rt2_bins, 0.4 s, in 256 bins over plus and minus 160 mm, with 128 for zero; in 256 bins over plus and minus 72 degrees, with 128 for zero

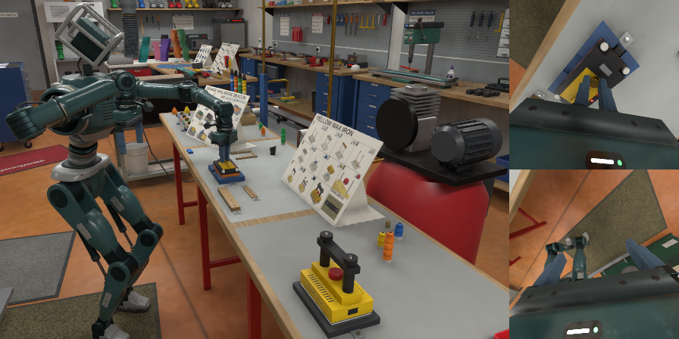R 358 -333 232, 0 0 -100, 0 -100 0, 110. L 573 32 67, -3 -2 -100, 49 87 -3, 16. Base. Camera 984 -1500 622, -17 92 -36, 98 18 -1

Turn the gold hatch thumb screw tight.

0 128 128 128 128 128 128 0 128 128 128 128 128 129 183 128 128 128
